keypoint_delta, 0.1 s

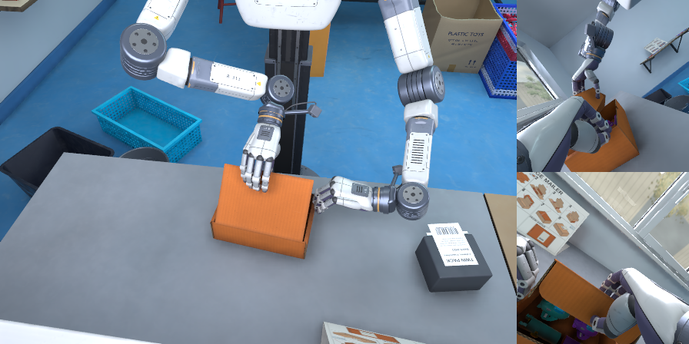R 6 694 606, -9 94 -33, -25 -35 -90, 41, tips 15 17 124, 21 73 125, 4 73 125, -13 73 122, -27 73 110. L 148 763 601, -62 76 17, 74 65 -21, 0, tips 14 -40 124, 22 -48 125, 4 -50 126, -13 -47 122, -28 -49 109. Base. Camera 1608, -1 74 68, 100 1 0

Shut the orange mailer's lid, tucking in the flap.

R508534527489492462493481477t500501500i500500500m500500500r500500500l500501500 L499503500502500501502501500t500496499i500500500m500501499r500500500l500500500 B500500500
